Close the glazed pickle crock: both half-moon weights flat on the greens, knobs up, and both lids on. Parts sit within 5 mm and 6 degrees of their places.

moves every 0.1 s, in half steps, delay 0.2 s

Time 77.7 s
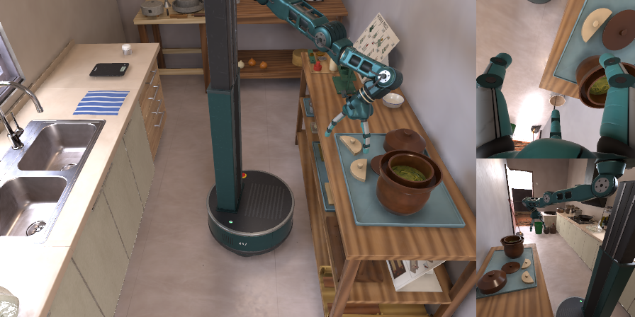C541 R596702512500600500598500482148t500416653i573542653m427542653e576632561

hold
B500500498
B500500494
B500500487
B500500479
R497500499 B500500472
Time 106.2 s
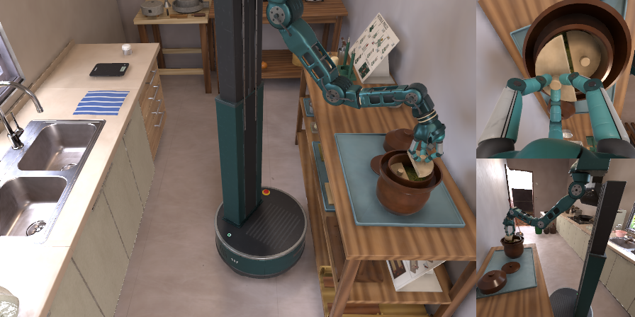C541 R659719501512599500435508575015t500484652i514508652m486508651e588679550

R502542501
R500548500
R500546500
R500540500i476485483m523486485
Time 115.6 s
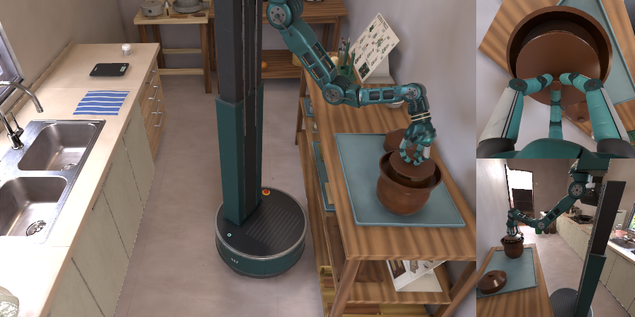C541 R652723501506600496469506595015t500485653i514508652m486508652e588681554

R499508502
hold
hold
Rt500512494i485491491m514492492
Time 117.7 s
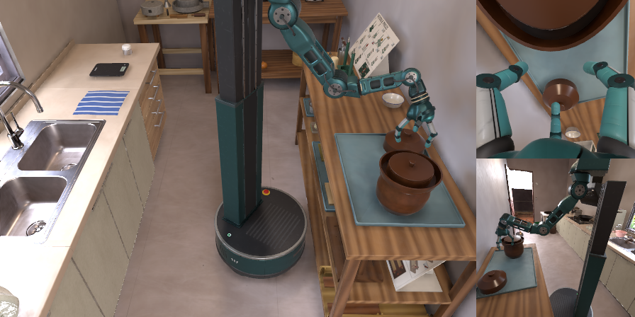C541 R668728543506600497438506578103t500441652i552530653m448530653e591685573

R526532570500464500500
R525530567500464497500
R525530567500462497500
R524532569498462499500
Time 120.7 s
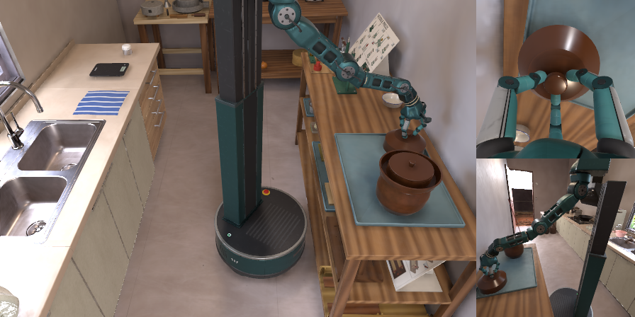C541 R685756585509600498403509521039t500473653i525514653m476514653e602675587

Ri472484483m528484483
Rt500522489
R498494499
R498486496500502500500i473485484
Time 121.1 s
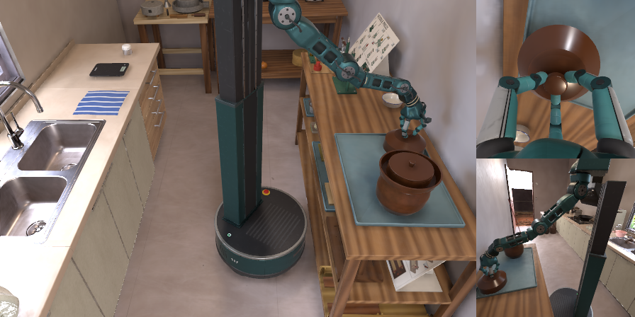C541 R685756585509600499403509521033t500476652i522513651m479512651e602675587

R499466489500504500500
R498442480501508498500
R490420468501514498500
R483402458500518500500
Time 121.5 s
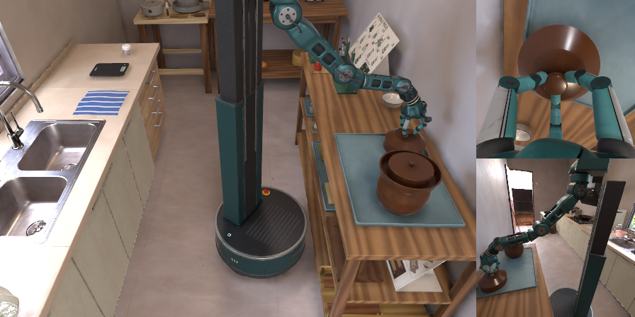C541 R685751583508600499403508524033t500476652i522513651m479512652e598679586

R481394451498522499500
R482398446498524499500
R480406442500526500500
R478408438500526500500
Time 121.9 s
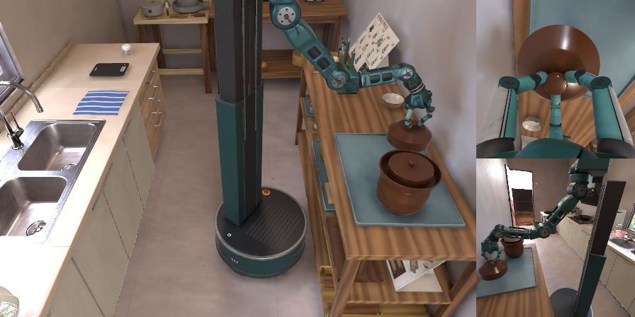C541 R681734575509600497407509536033t500476652i522513651m479512652e594683584

R475412433499526502500
R474416430499526502500
R474420425500528500500
R472424420500530500500
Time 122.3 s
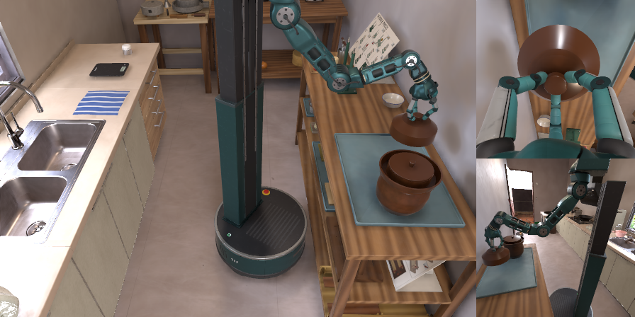C541 R675714560508600496417509555033t500476652i522513651m479512652e595682578

R470432416499528502500
R468440412499528502500
R465450407500528500500
R462460404500526500500
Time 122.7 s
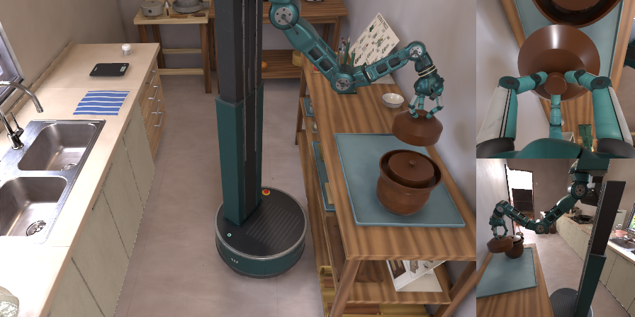C541 R670702545507600495428509569033t500476652i522513651m479512652e597679573

R459474402499524502500
R459484402499522502500
R459494405500520500500
R462498410498516499500
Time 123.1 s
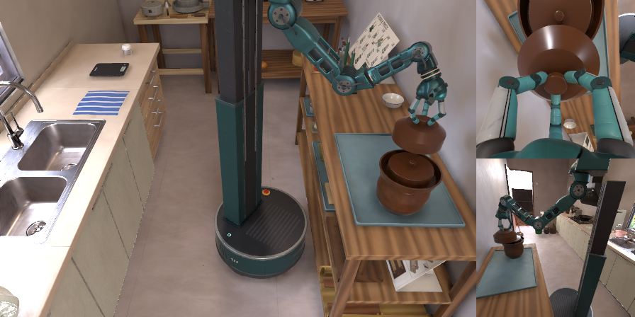C541 R661696521505600494444508583033t500476652i522513651m479512652e597676560

R466502424498512499500
R473500442498508499500
R482498462
R489496478499502502500
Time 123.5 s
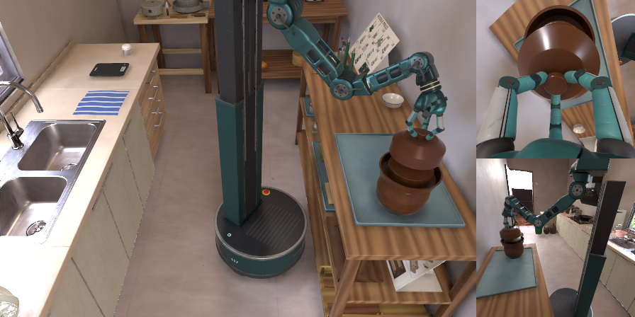C541 R654697504505600493453508588033t500476652i522513651m479512651e593675552

R495498491
R498502499
R499502502
hold
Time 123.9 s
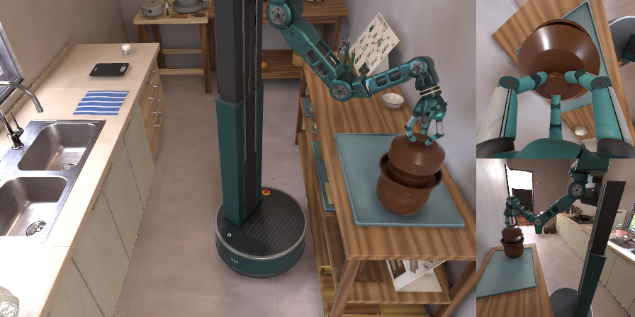C541 R652698501504600493453508588033t500476652i522513651m479512651e593675551

hold
hold
R497502503
R497514503
R497530503501500498500
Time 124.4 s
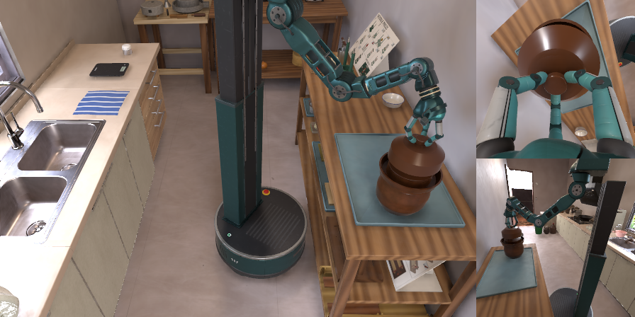C541 R652699501504600493453508588033t500476652i522513651m479512651e593675551

R499542502
R499546502
R499546502498500499500
R499538502
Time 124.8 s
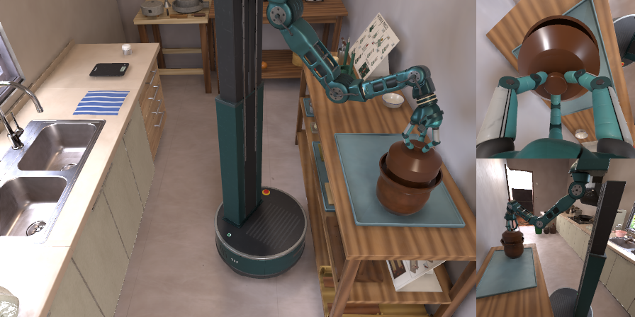C541 R652707502504600493453508588033t500476652i522513651m479512652e591678552

R497532503
R499518502
R499508502
hold
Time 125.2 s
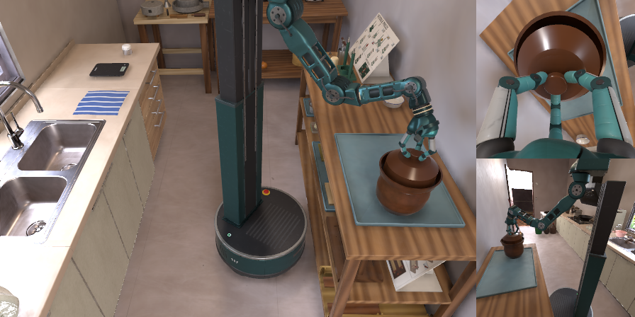C541 R652717502505600493453509588033t500476652i522513651m479512651e588681554

Rt500522489i473485485m527485484
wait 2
R499502502t500512495i486492494m514492493
R499500502t500501500i499500500m501500500
R499498502t500499500i501500500m499500500
R499496502t500499500i501501500m499501500
R499488502t500499500i501501500m499501500
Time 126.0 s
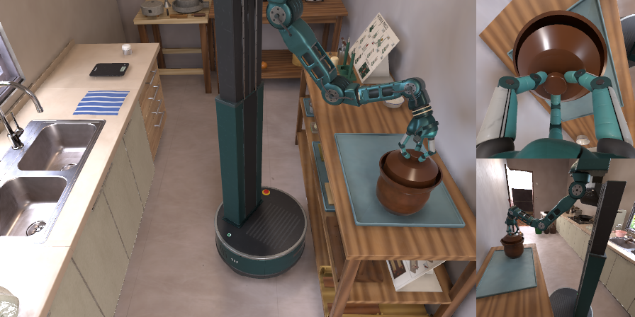C541 R652717502505600493453509588034t500475652i522513652m478513652e588681554

R495478503t500498500i502501500m498501500
R484464510t500491499i508504500m493504500
R472454519t500483499i512507500m488507500
R454452532t500486500i511507500m488507500
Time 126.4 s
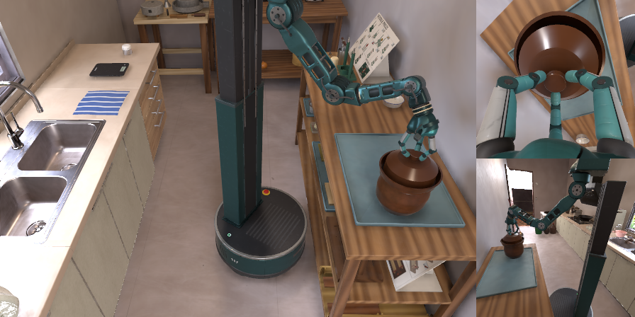C541 R652714502505600493453509588039t500472653i524514652m476514652e588681554

R436458544
R428470550
R431482550
R442492543502500501500
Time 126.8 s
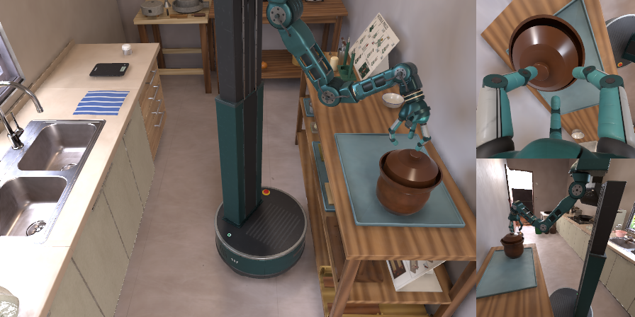C541 R643705508506600492453510588067t500457652i536521652m464521652e584685557

R454498532
R470500522
R481500513
R492500507
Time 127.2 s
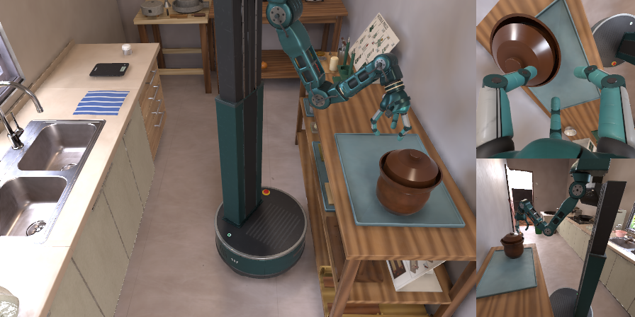C541 R630702517506600492453510588070t500456652i537521652m463521652e577691562

hold
R500500500
hold
hold
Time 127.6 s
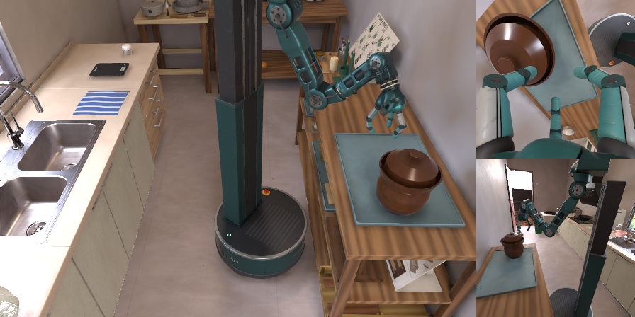C541 R628702519506600493453509588070t500456652i537521652m463521652e575692563

hold
hold
R501500498
hold
